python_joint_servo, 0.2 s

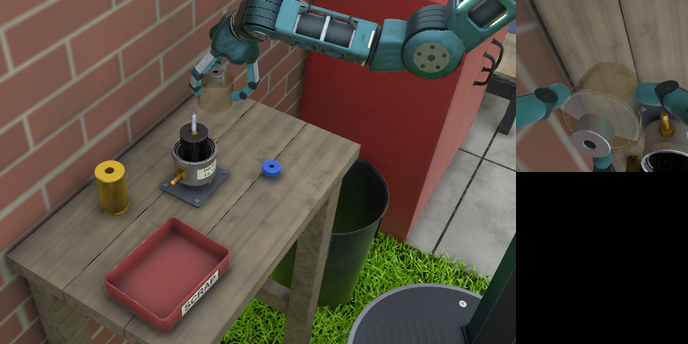R joints 16 27 69 -42 -64 -101, 594 -222 947, 31 -12 -94, -13 98 -16, 68, tips 0 -41 152, 37 21 152, -37 21 152. Torso joints 812. Camera 578 771 1676, -6 -72 -70, -100 3 5
arm.servo_j([0.284, 0.474, 1.210, -0.730, -1.120, -1.765])
arm.gripper.move(0.068)
arm.move_thumb(0.000, -0.041, 0.152)
arm.move_index(0.037, 0.021, 0.152)
arm.move_middle(-0.037, 0.021, 0.152)
torso.move(0.812)

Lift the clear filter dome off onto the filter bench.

arm.servo_j([0.305, 0.511, 0.974, -0.819, -0.999, -1.581])
arm.gripper.move(0.053)
arm.move_thumb(0.000, -0.027, 0.148)
arm.move_index(0.016, 0.009, 0.145)
arm.move_middle(-0.016, 0.009, 0.146)
